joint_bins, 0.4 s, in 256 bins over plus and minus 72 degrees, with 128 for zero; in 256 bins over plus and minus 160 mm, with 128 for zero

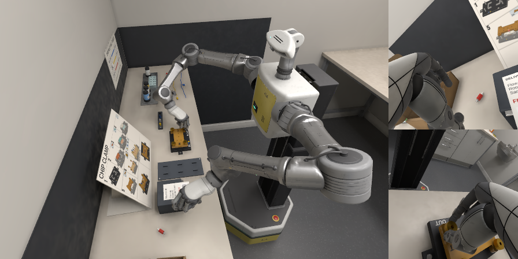R joints 83 54 -97 89 -44 69 77, 523 -124 53, 0 0 -100, -72 69 0, 6, tips 16 37 133, 19 69 135, 7 49 68, -11 47 60. L joints 113 95 -122 128 -144 58 -82, 565 419 143, 32 11 -94, -89 -32 -34, 34, tips 14 -16 125, 16 -86 127, 7 -47 80, -11 -43 71. Torso joints 727. Base. Camera 571 818 891, -9 -73 -67, -99 14 -2

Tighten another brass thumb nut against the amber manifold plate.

128 129 128 129 128 125 131 0 128 127 129 128 128 128 128 128 128 128 128 128 128 128 128 127 128 128 128 84 128 128 128 128 128 128 128 128 128 128 128 128 128 128 128 128
